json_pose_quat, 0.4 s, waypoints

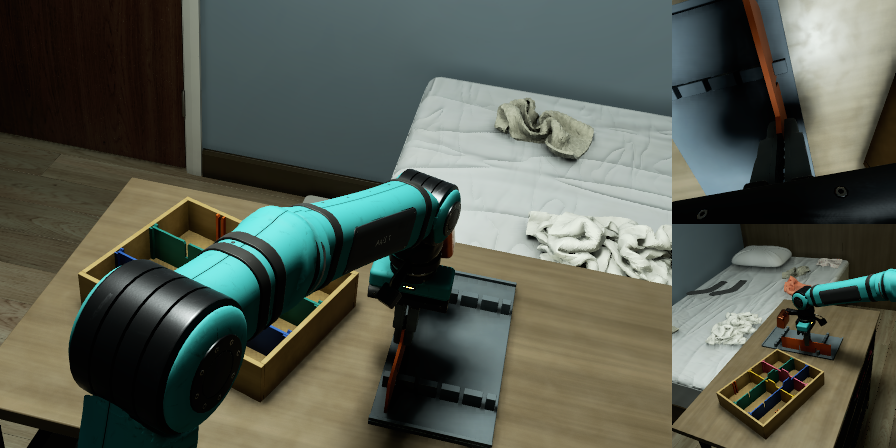R 672 -369 61, 0 0 -100, 25 97 0, 4. Camera -386 -204 1020, 81 -4 -59, 0 -100 7
{"arm": {"position": [0.672, -0.369, 0.061], "rotation": [0.001, -0.125, -0.992, 0.000], "gripper": 0.004}}

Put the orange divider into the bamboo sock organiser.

{"arm": {"position": [0.673, -0.369, 0.087], "gripper": 0.000}}
